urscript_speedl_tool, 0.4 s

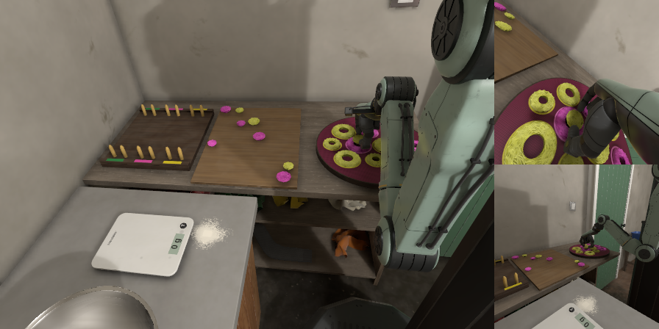R 306 598 770, 0 100 0, 9 0 100, 22, tips 22 28 129, 23 84 130, 9 54 76, -14 51 67. Base. Camera 642, -5 66 75, 100 8 0

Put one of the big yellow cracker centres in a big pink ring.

speedl(in_tool([0.002, 0.000, 0.019, 0.01, -0.02, 0.00]), a=5)
rq_move(239)
set_thumb([0.000, 0.000, 0.000])
set_index([0.000, 0.000, 0.000])
set_middle([0.000, 0.000, 0.000])
set_ring([0.000, 0.000, 0.000])
set_base([0.000, 0.000, 0.000])
